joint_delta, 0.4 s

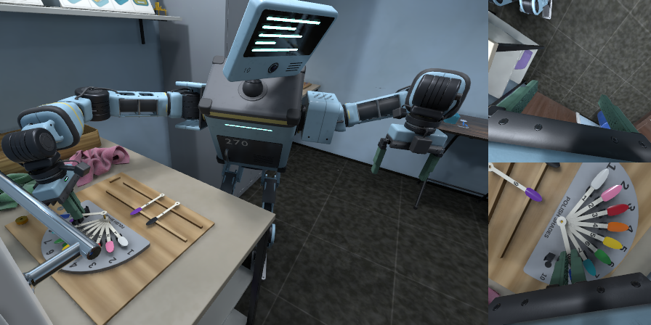R joints 137 54 -102 75 109 -90 88, 584 -389 72, -8 20 -98, 93 38 0, 7. L joints 35 111 23 112 118 -101 29, 392 436 231, 0 0 -100, 0 100 0, 110. Torso joints 262. Base. Camera 1006 107 548, -86 -12 -50, -17 98 7

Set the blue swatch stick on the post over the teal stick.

R488501500502496511499493
